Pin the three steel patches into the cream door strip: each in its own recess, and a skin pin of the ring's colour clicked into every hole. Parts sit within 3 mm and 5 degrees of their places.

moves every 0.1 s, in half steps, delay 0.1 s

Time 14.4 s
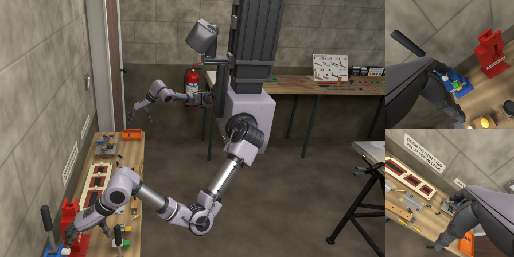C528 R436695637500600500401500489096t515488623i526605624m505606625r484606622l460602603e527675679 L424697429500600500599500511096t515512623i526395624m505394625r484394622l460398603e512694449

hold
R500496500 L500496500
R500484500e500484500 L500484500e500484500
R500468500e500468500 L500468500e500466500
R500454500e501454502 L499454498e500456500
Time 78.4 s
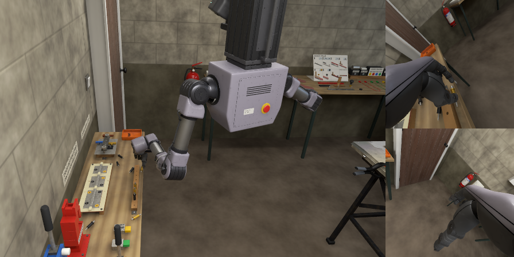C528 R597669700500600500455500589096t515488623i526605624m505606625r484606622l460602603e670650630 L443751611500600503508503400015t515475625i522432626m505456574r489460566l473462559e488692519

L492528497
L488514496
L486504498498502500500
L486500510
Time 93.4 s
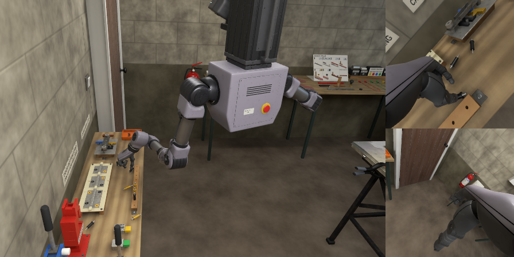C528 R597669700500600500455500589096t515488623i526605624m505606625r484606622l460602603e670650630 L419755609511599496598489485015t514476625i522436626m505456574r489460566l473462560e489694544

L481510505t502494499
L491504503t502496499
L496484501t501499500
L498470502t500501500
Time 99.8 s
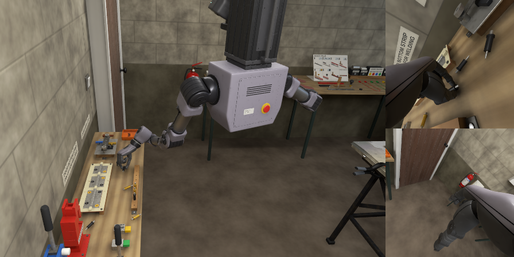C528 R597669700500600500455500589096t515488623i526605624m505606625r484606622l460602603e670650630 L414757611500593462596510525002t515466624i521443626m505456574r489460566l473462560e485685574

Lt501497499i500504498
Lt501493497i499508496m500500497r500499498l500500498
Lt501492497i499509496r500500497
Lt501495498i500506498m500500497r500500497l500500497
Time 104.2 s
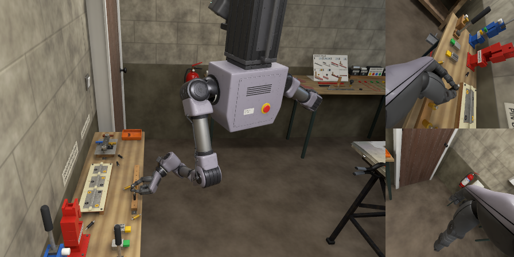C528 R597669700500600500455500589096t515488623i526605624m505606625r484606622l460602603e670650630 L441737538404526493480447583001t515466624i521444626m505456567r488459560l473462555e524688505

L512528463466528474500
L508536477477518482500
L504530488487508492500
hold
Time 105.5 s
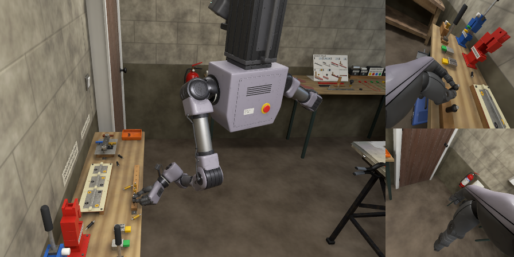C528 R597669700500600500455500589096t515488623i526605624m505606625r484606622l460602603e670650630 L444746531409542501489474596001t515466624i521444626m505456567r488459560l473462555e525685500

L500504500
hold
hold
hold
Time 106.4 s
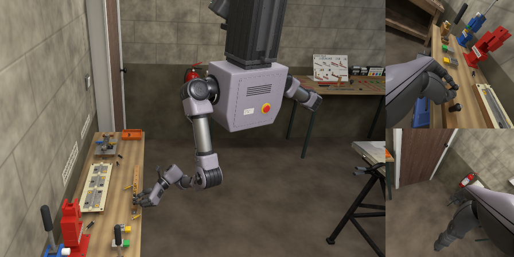C528 R597669700500600500455500589096t515488623i526605624m505606625r484606622l460602603e670650630 L444749531410543501489476596001t515466624i521444626m505456567r488459560l473462555e525686501

L500506500t500497499m500500501
L500506500
hold
hold
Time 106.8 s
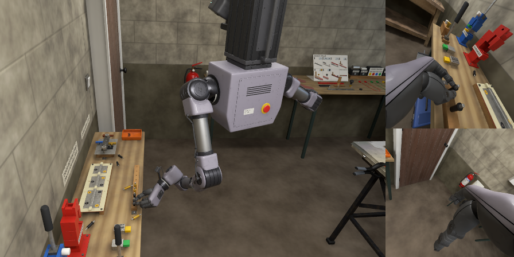C528 R597669700500600500455500589096t515488623i526605624m505606625r484606622l460602603e670650630 L444750531410543501489476596001t514466624i521444626m505456568r488459560l473462555e524686502

hold
L500502500t501498500i500502499
L500504500t501500500i500499500
Lt500501500
hold
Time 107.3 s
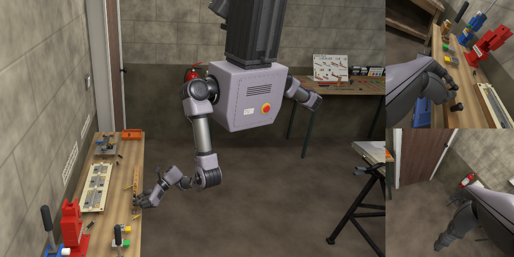C528 R597669700500600500455500589096t515488623i526605624m505606625r484606622l460602603e670650630 L444750531410543501489476596001t514466624i521444626m505456568r488459560l473462555e524686502

Lt499501500i500499500
L502498500t500502500
L518492499t500505500i501495500
L535482500502500500500i501493500m500500503r500501503l500501502
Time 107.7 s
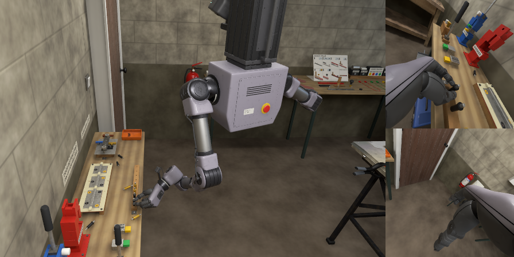C528 R597669700500600500455500589096t515488623i526605624m505606625r484606622l460602603e670650630 L444750531410543501489476596004t514468624i521442626m505456568r488459560l473462555e524686502

L530464501506498503500t501503500m500500504r500501504l500501504
L510452502511492506500t501500500m500500504r500501504
L497464506524478512500m500500503r500500503
L496482510537468520500l500500501
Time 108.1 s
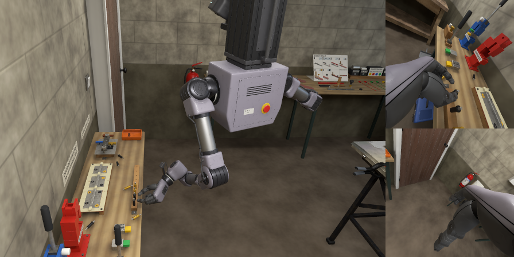C528 R597669700500600500455500589096t515488623i526605624m505606625r484606622l460602603e670650630 L449742531408540499486469594011t515472624i522435626m505456573r489460565l473463558e530683500

L496492512545462523500l500500501
L496494510547460524500
L494494511546462526500
L494494511547462524500
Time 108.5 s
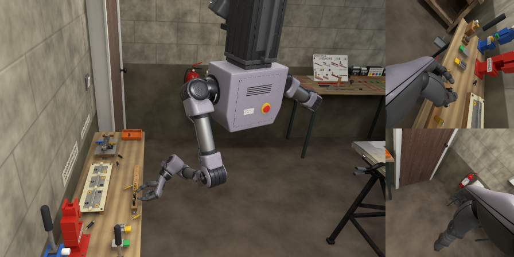C528 R597669700500600500455500589096t515488623i526605624m505606625r484606622l460602603e670650630 L448740533405528485471440575011t515471624i522435626m505456574r489460566l473462559e529685502

L494492509545462523500
L492490511547460524500
L494492511547460524500
L494492511545462523500
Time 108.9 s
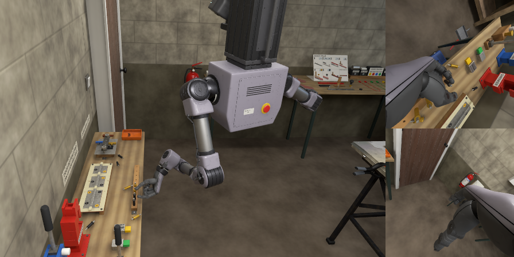C528 R597669700500600500455500589096t515488623i526605624m505606625r484606622l460602603e670650630 L447738535409518463469411534011t515471624i522435626m505456574r489460566l473462559e526686503

L492492511545462523500
L492492511545460523500
L492494513545456522500
L492496513543456519500
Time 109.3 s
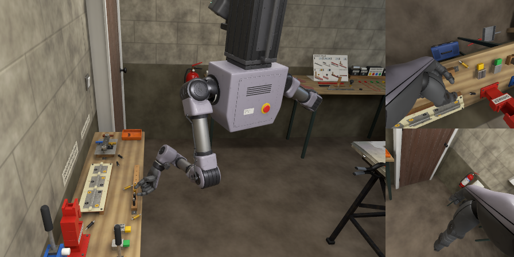C528 R597669700500600500455500589096t515488623i526605624m505606625r484606622l460602603e670650630 L446736536420519443481402494011t515471624i522435626m505456574r489460566l473462559e523687503

L488494512541454521500
L490496511540454519500
L488498512542452517500
L488498512540452517500
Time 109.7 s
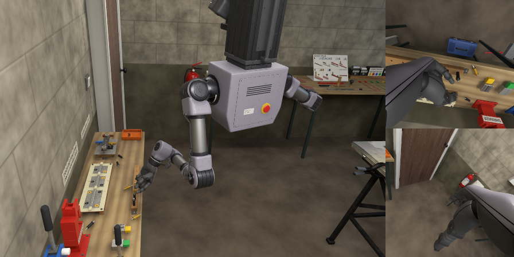C528 R597669700500600500455500589096t515488623i526605624m505606625r484606622l460602603e670650630 L445736538440530425504408460011t515471624i522435626m505456574r489460566l473462559e517688502

L488498510540452517500
L488498510540450517500
L486496510540452517500
L486496512540452517500
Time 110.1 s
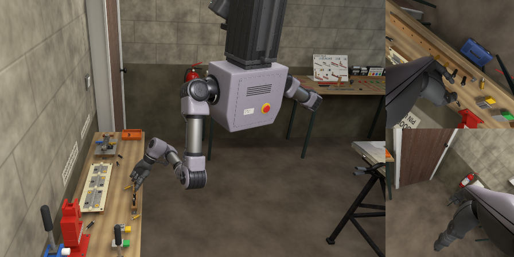C528 R597669700500600500455500589096t515488623i526605624m505606625r484606622l460602603e670650630 L443736540462545419529423443011t515471624i522435626m505456574r489460566l473462559e509687499

L486498512540450517500
L488500512536452516500
L488498514534456514500
L485498516532460513500
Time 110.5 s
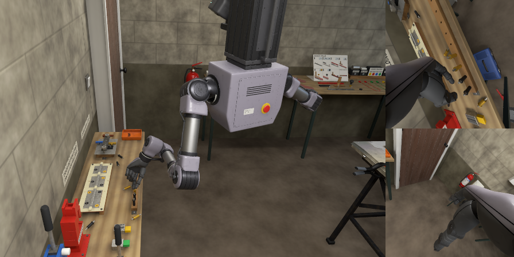C528 R597669700500600500455500589096t515488623i526605624m505606625r484606622l460602603e670650630 L441736544486567427563449441011t515471624i522435626m505456574r489460566l473462559e501685495

L481500519535460512500
L478502525535466510500
L470502534530484501500
L469506542524506488500
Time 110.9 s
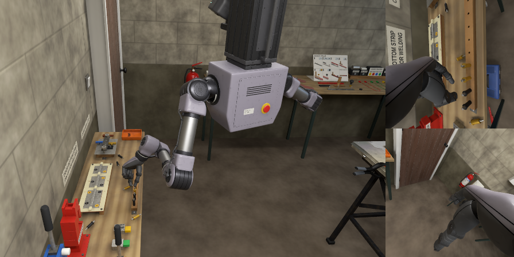C528 R597669700500600500455500589096t515488623i526605624m505606625r484606622l460602603e670650630 L437737549498583444581468450011t515471624i522435626m505456574r489460566l473462559e495682492

L467504539524522478500
L473504532525528472500
L476504524527526470500
L480506521531518469500
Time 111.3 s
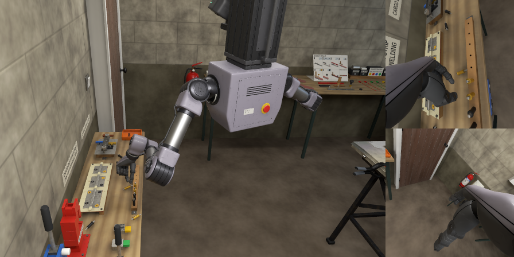C528 R597669700500600500455500589096t515488623i526605624m505606625r484606622l460602603e670650630 L430738558506591459565466432011t515471624i522435626m505456574r489460566l473462559e476672487

L481514517540508466500
L481522517549498463500
L481528515552488464500
L480534511552480466500
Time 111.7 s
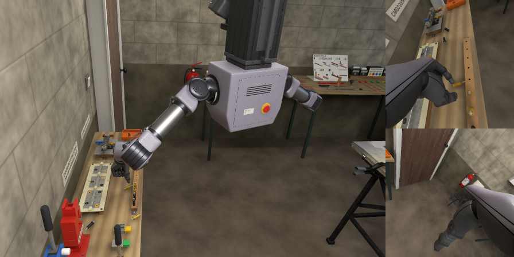C528 R597669700500600500455500589096t515488623i526605624m505606625r484606622l460602603e670650630 L427742563529595488555473421011t515471624i522435626m505456574r489460566l473462559e455651482

L481538505538482476500
L489538504525488486500
L497524504
L500508502504498499500
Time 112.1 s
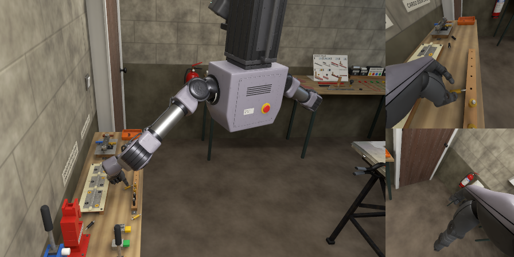C528 R597669700500600500455500589096t515488623i526605624m505606625r484606622l460602603e670650630 L425749565543589514560484421011t515471624i522435626m505456574r489460566l473462559e454653484

hold
hold
hold
L500520498
L500540498498498500500
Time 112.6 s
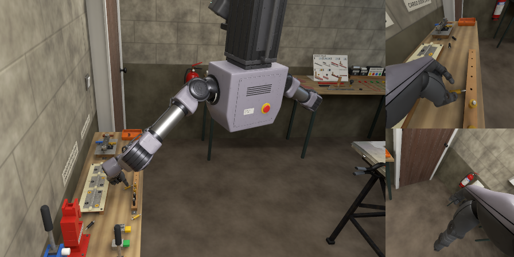C528 R597669700500600500455500589096t515488623i526605624m505606625r484606622l460602603e670650630 L425750566543589517560485422011t515471624i522435626m505456574r489460566l473462559e455654485

L502538500
L500524500
L500512500500500500500
hold
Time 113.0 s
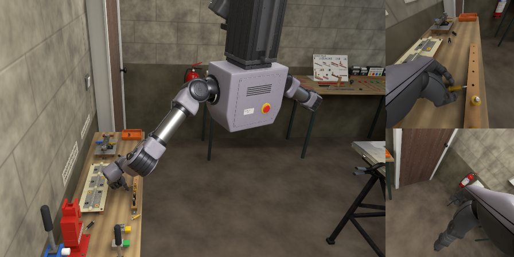C528 R597669700500600500455500589096t515488623i526605624m505606625r484606622l460602603e670650630 L425757566544588516561484422011t515471624i522435626m505456574r489460566l473462559e460662488

L502504498
hold
Lt500499500i500501500
Lt500496500i500504500
hold
Lt500496500i500505500
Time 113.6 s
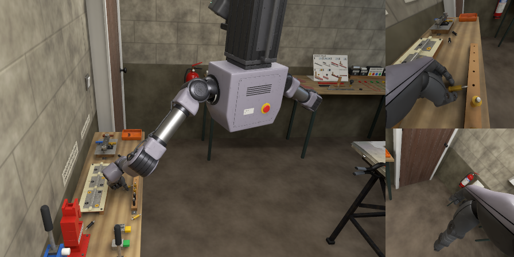C528 R597669700500600500455500589096t515488623i526605624m505606625r484606622l460602603e670650630 L425757566543588517561485422008t515470624i522437625m505456574r489460566l473462559e460663488

Lt500497500i500505500
Lt500497500i500505500
Lt500497500i500505500
Lt500500499i500502499
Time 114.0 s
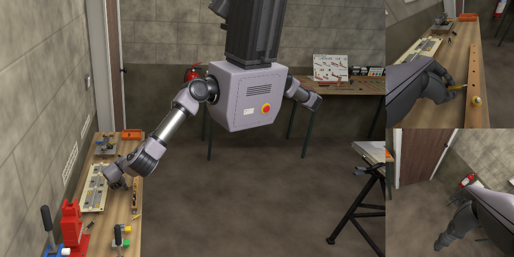C528 R597669700500600500455500589096t515488623i526605624m505606625r484606622l460602603e670650630 L425757566544588517561485422002t515466624i521442626m505456574r489460566l473462559e460663488

Lt501496499i500506498m500500499r500500499l500500499
Lt501492497i499509496m500500497r500500497l500500497
Lt501492498
Lt501492498m500500497r500500497l500500498
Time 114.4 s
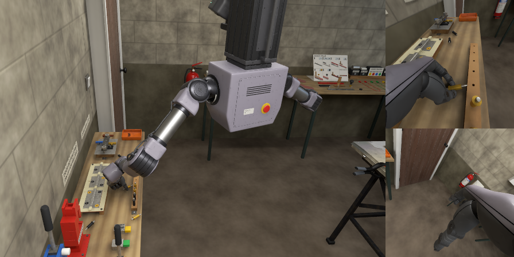C528 R597669700500600500455500589096t515488623i526605624m505606625r484606622l460602603e670650630 L425757566544588517561485422001t515466624i521443626m505456573r489460565l473462559e460663488

Lm500500497r500500497l500500498
Lm500500497l500500498
Lm500500497r500500497l500500498
L500498498
